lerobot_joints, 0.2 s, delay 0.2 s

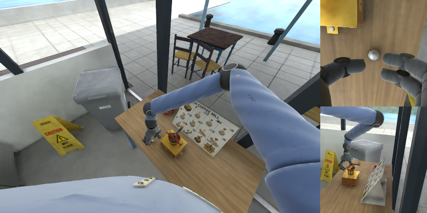R joints 82 -4 -122 103 -60 -15 45, 481 190 54, -1 1 -100, -87 49 2, 26, tips 0 -25 159, 15 24 160, -15 23 160. Torso joints 876. Camera 131 21 926, 61 18 -77, 29 -96 0
{"j1.pos": 81.5, "j2.pos": -4.2, "j3.pos": -121.9, "j4.pos": 102.9, "j5.pos": -60.2, "j6.pos": -14.8, "j7.pos": 44.5, "grip.pos": 17, "thumb_x.pos": 0.0, "thumb_y.pos": -24.9, "thumb_z.pos": 158.5, "index_x.pos": 15.2, "index_y.pos": 24.1, "index_z.pos": 160.0, "middle_x.pos": -15.2, "middle_y.pos": 23.4, "middle_z.pos": 159.7, "t1.pos": 875.7}

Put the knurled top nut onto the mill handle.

{"j1.pos": 78.2, "j2.pos": -4.6, "j3.pos": -123.8, "j4.pos": 99.0, "j5.pos": -58.3, "j6.pos": -16.3, "j7.pos": 41.4, "grip.pos": 17, "thumb_x.pos": 0.0, "thumb_y.pos": -24.8, "thumb_z.pos": 158.5, "index_x.pos": 15.2, "index_y.pos": 24.2, "index_z.pos": 159.9, "middle_x.pos": -15.2, "middle_y.pos": 23.3, "middle_z.pos": 159.8, "t1.pos": 875.8}
